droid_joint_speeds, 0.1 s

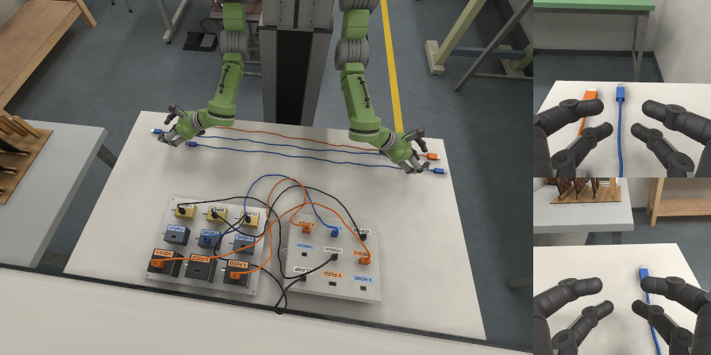R joints -3 -39 59 76 79 119 -44, 373 -399 884, 0 -87 -50, -100 1 0, 36, tips 18 -26 131, 18 26 131, -18 18 146, -18 -18 146. L joints 6 -37 60 74 87 105 -42, 385 448 882, 1 87 -50, 100 -1 0, 36, tips 18 26 130, 18 -26 131, -18 -18 146, -18 18 146. Torso joints 700. Base. Camera 865 35 1580, -46 -9 -89, -13 99 -3

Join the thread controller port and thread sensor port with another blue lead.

[0.00, 0.00, -0.04, -0.01, 0.02, -0.03, 0.06, 0.72, 0.000, 0.000, 0.000, 0.000, 0.000, 0.000, 0.000, 0.000, 0.000, 0.000, 0.000, 0.000, 0.02, 0.01, -0.05, -0.01, 0.03, -0.06, 0.07, 0.71, 0.000, 0.000, 0.000, 0.000, 0.000, 0.000, 0.000, 0.000, 0.000, 0.000, 0.000, 0.000, 0.000, 0.000, 0.000, 0.00]
